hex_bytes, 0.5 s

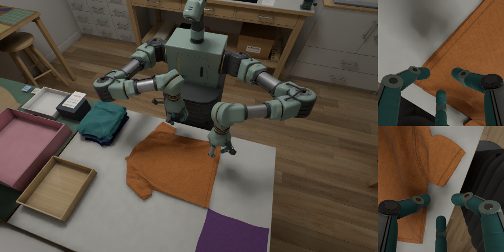R -67 765 598, 0 100 -3, 55 3 83, 39, tips 0 -27 146, 24 14 147, -24 14 147. L 118 764 421, -3 100 -6, -55 -7 -83, 39, tips 0 27 147, 24 -14 147, -24 -14 147. Base. Camera 863, 0 81 59, 100 0 0

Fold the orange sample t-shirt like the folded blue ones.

A917AC8877AC829522B9F800800800800800800800800800716597868897801546B94800800800800800800800800800800800800
